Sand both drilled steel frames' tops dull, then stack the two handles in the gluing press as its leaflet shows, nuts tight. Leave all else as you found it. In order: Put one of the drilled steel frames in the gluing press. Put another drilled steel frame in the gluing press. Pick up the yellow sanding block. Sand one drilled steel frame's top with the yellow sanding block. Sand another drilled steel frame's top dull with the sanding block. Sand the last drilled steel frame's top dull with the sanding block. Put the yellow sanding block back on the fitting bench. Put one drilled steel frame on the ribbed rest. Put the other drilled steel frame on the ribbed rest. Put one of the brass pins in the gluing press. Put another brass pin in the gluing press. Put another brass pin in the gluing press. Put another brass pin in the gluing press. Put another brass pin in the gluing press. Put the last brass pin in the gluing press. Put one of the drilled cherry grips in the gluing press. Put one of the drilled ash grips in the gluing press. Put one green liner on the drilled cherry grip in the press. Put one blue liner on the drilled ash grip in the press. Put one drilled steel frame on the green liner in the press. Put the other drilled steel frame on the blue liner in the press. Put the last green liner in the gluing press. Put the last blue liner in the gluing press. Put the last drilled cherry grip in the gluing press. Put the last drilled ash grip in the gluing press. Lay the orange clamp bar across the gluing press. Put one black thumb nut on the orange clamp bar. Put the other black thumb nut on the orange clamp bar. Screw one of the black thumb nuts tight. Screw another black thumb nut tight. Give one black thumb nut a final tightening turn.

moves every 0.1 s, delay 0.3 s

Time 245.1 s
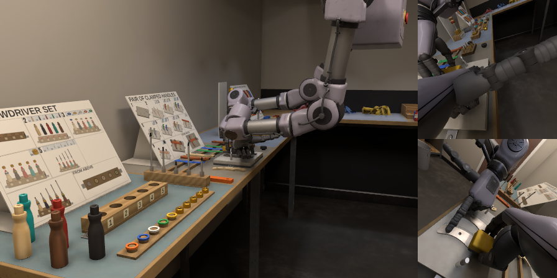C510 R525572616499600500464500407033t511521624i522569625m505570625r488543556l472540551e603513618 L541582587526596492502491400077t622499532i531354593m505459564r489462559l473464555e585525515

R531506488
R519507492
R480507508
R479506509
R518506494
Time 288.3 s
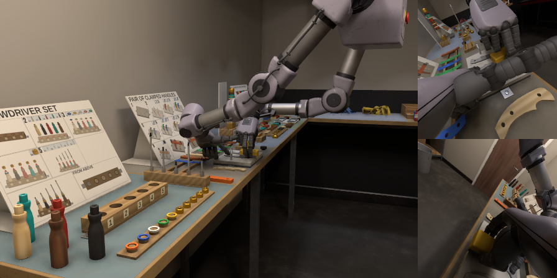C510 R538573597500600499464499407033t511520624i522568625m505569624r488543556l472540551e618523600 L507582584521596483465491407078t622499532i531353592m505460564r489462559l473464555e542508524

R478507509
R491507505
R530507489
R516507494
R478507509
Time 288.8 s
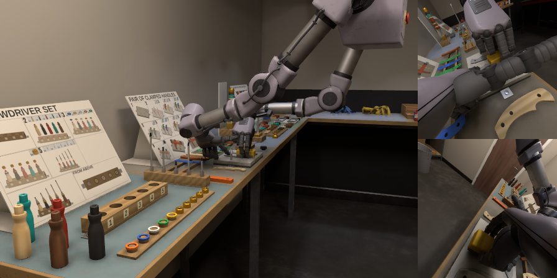C510 R533573599500600500464499407033t512520624i522568625m505569624r488543556l472540551e614521602 L507582584521596482465491407078t622499532i531353592m505460564r489462559l473464555e543508524

R492507505
R529507489
R516507494
R477507510
R490507505
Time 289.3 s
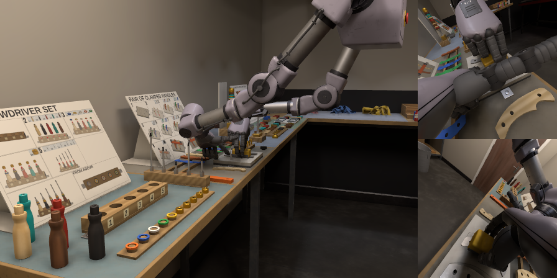C510 R532573600499600500464500407033t511520624i522568625m505569625r488543556l472540551e614521603 L506582584521596482464491407078t622499532i531353593m505460564r489462559l473464555e543508524

R530507489
R516507494
R478507510
R491507505
R529507489
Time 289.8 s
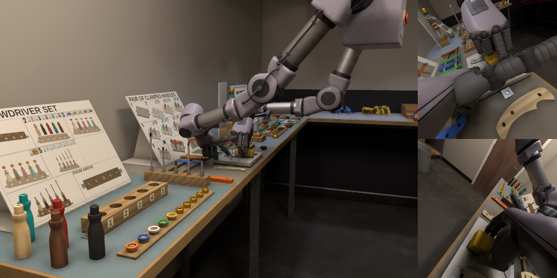C510 R537573598499600500464499407033t511520624i522568625m505569625r488543556l472540551e618522600 L506582584520596482464491407078t622499532i531353592m505460564r489462559l473464555e543508524

R515507494
R478507509
R491507505
R529507489
R516507494
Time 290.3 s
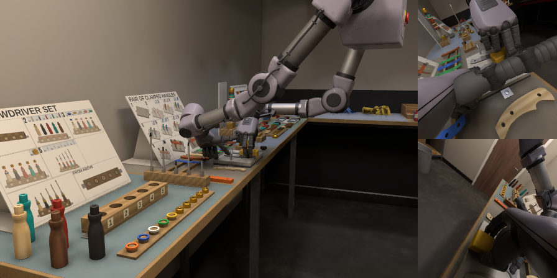C510 R538573597500600499464499407033t511520624i522568625m505569624r488543556l472540551e619523600 L507582584521596483465491407078t622499532i531353592m505460564r489462559l473464555e542508524

R476507510
R477507511
R509507497
R523507491
hold
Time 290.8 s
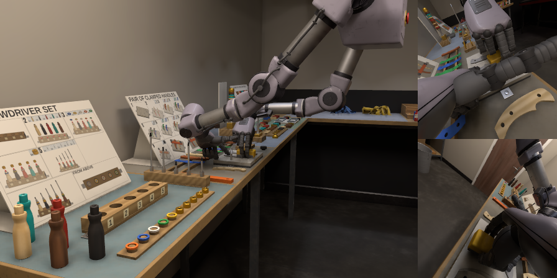C510 R533573599500600500464499407033t512520624i522568625m505569624r488543556l472540551e614521603 L507582584521596482465491407078t622499532i531353592m505460564r489462559l473464555e543508524

hold
hold
R518507494
R526507491
R499507501
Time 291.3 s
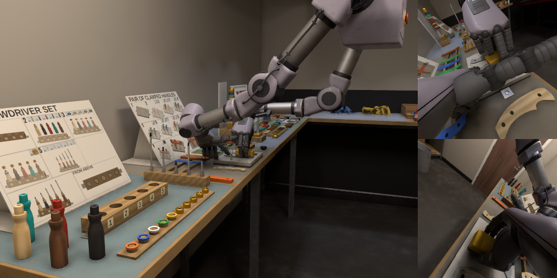C510 R534573598499600500464499407033t511520624i522568625m505569625r488543556l472540551e616522601 L507582584521596482465491407078t622499532i531353592m505460564r489462559l473464555e543508524

R469507513
R490507505
R530507489
R516507494
R477507510
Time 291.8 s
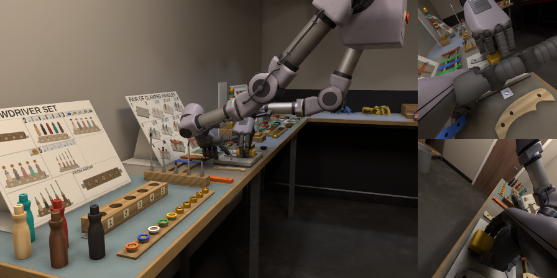C510 R533573599500600500464499407033t512520624i522568625m505569624r488543556l472540551e614521602 L507582584521596482465491407078t622499532i531353592m505460564r489462559l473464555e543508524

R492507504
R530507489
R516507494
R477507510
R491507505
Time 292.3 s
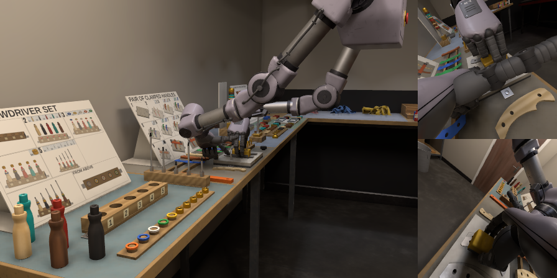C510 R532573600499600500464500407033t511520624i522568625m505569625r488543556l472540551e614521603 L506582584521596482465491407077t622499532i531353593m505460564r489462559l473464555e543508524

R530507489
R516507494
R477507509
R491507505
R529507489
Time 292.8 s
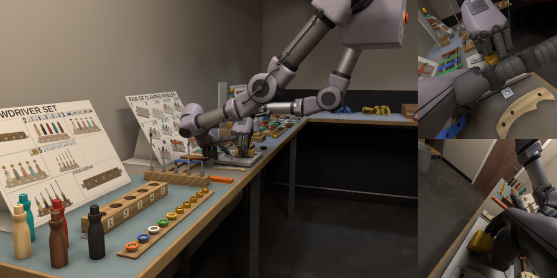C510 R537573598499600500464500407033t511520624i522568625m505569625r488543556l472540551e618522600 L506582584520596482464491407078t622499532i531353592m505460564r489462559l473464555e543508524

R516507494
R478507509
R491507505
R530507489
R516507494
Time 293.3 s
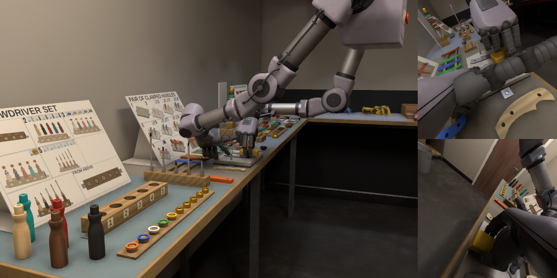C510 R538573597500600499464499407033t511520624i522568625m505569624r488543556l472540551e619523600 L507582584521596483465491407078t622499532i531353592m505460564r489462559l473464555e542508524

R477507510
R490507505
R529507489
R517507493
R478507510
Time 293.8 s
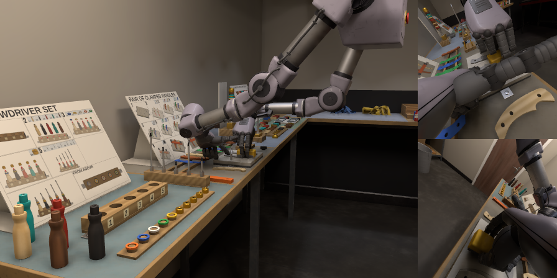C510 R533573599500600500464499407033t512520624i522568625m505569624r488543556l472540551e614521602 L507582584521596482465491407078t622499532i531353592m505460564r489462559l473464555e543508524

R490507505
R529507489
R516507494
R478507510
R492507505
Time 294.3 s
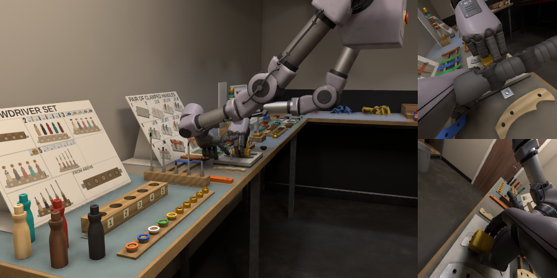C510 R532573600499600500464500407033t511520624i522568625m505569625r488543556l472540551e614521603 L506582584521596482465491407077t622499532i531353593m505460564r489462559l473464555e543508524

R530507489
R515507494
R477507510
R492507504
R529507489
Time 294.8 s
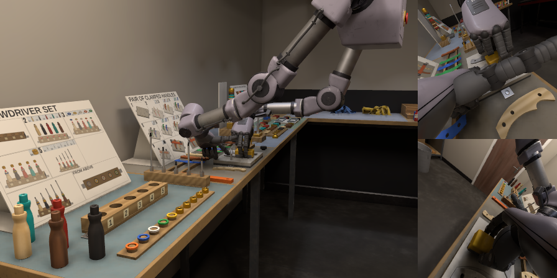C510 R537573598499600500464500407033t511520624i522568625m505569625r488543556l472540551e618523600 L506582584520596482465491407078t622499532i531353592m505460564r489462559l473464555e543508524

R515507494
R478507510
R492507504
R530507489
R516507494
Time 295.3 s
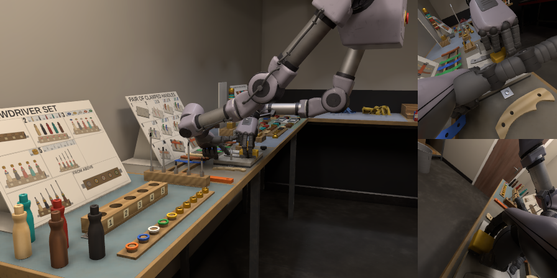C510 R538573597500600499464499407033t511520624i522568625m505569624r488543556l472540551e618522600 L507582584521596483465491407078t622499532i531353592m505460564r489462559l473464555e542508524

R477507510
R491507505
R529507489
R516507494
R477507510
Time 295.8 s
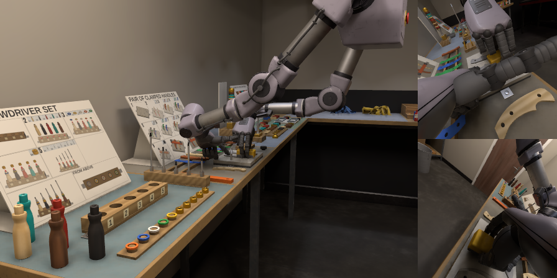C510 R533573599500600500464499407033t512520624i522568625m505569625r488543556l472540551e614521602 L507582584521596482465491407078t622499532i531353592m505460564r489462559l473464555e543508524

R492507505
R529507489
R516507493
R478507509
R491507505
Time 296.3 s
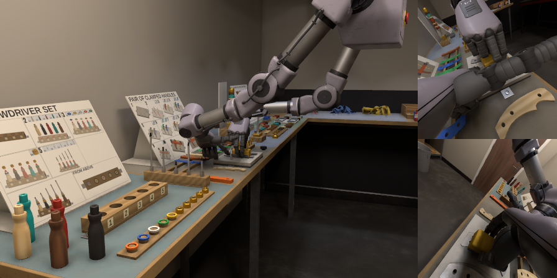C510 R532573600499600500464500407033t511520624i522568625m505569625r488543556l472540551e614521603 L506582584521596482465491407078t622499532i531353593m505460564r489462559l473464555e543508524

R529507490
R516507494
R475507510
R478507510
R509507498
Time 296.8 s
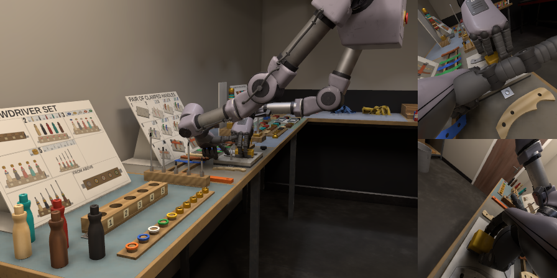C510 R537573598499600500464500407033t511520624i522568625m505569625r488543556l472540551e618522600 L506582584520596482465491407078t622499532i531353592m505460564r489462559l473464555e543508524

R523507492
hold
R506507498
hold
R505505499 L503507496
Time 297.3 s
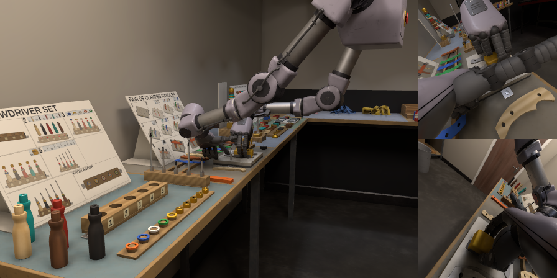C510 R534573599499600500464499407033t510520624i522568625m505569625r488543556l472540551e616522602 L507582584521596482465491407078t622499532i531353592m505460564r489462559l473464555e543508524

R505497499 L503503498
R506489502 L503498500
R508487514 L503495502
R512492526 L502493503
R514498528 L501490502i499505505
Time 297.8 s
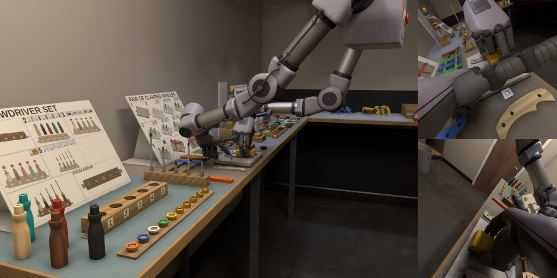C510 R536572598500600500464500407033t511520624i522568625m505569625r488543556l472540551e616522601 L507581584521596482465490407077t622499532i531354594m505460564r489462559l473464555e543508524

R511500522 L501487501i500499499
R506501513 L503488507i501495494
L506492516
L509497527
R500500499 L511502533
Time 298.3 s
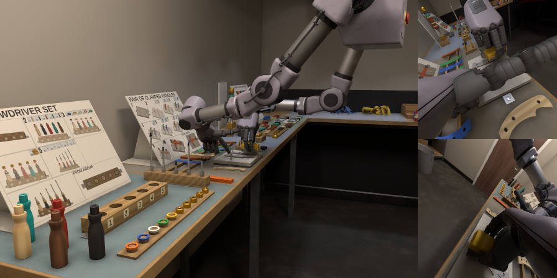C510 R541569610500600500464500407033t511520624i522568625m505569625r488543556l472540551e620522609 L507576585519596479465486407074t622499532i530360601m505460564r489462559l473464555e545509525

L510507528
R500501500 L505511514
R499506500 L501514502
R498511501 L500515498
R497513501 L500515495
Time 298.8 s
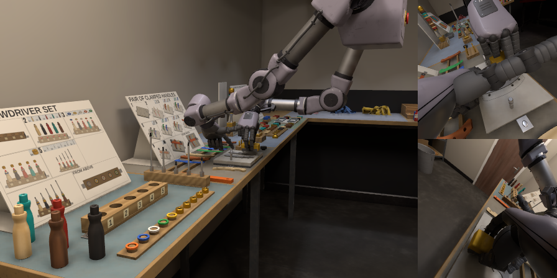C510 R541569610500600500464500407033t511520624i522568625m505569625r488543556l472540551e621522610 L512576598519596478465486408076t622499532i530357597m505460564r489462559l473464555e544504534

R497513501 L500515493
Rt508540485 Li499505506
R501507501 L501508496i499509511
R502507500 Li499510513
Li499511513
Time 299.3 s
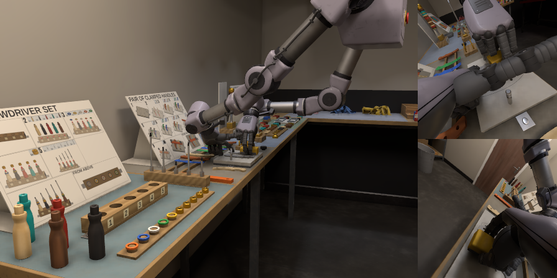C510 R540573610500600499464499407033t512520624i522568625m505569625r488543556l472540551e619522610 L511582597520596480464488407079t622499532i531351589m505460564r489462559l473464555e541502535

R504507499
R515507495 Li499511513
R522507492
R497507502 Li499511513
R469507513
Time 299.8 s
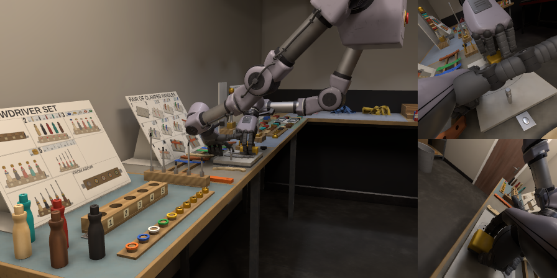C510 R540573610499600500464499407033t512520624i522568625m505569625r488543556l472540551e620522610 L511582598521596482464490407078t622499532i531352591m505460564r489462559l473464555e541502534

R490507505
R530507488
R515507494 Li499511513
R477507510
R491507504 Li499511513
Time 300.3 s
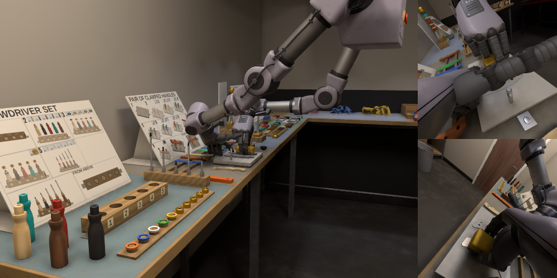C510 R538573611499600500464500407033t512520624i522568625m505569625r488543556l472540551e616521612 L511582598521596482464490407078t622499532i531353592m505460564r489462559l473464555e541502534

R530507489
R515507494 Li499511513
R477507510
R491507504
R530507489 Li499510512
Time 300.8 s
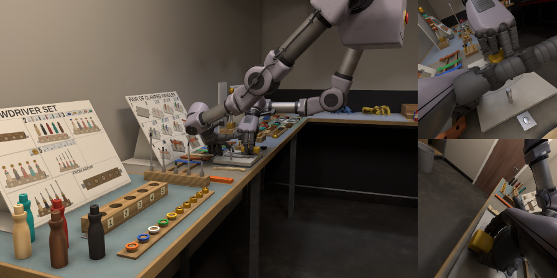C510 R543573609499600500464499407033t512520624i522568625m505569625r488543556l472540551e621523610 L511582598521596482464491407078t622499532i531353592m505460564r489462559l473464555e541502534

R516507494 Li499508510
R478507509 Li499507509
R491507504 Li499507508
R529507489 Li499506507
R516507494 Li499504505
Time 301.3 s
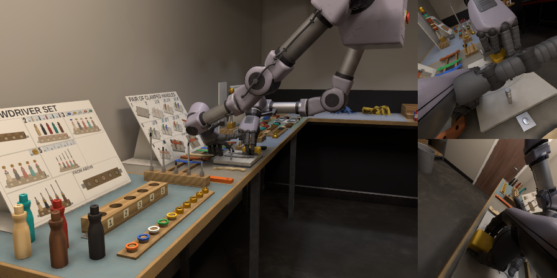C510 R539573611500600500464499407033t513520624i522569625m505569624r488543556l472540551e621523610 L511582598521596482465491407078t622499532i531352592m505460564r489462559l473464555e541502534

R477507510 Li500501502
R491507504 Li500499499
R530507488 Li500499498
R515507494 Li500501501
R477507511 Li500503504
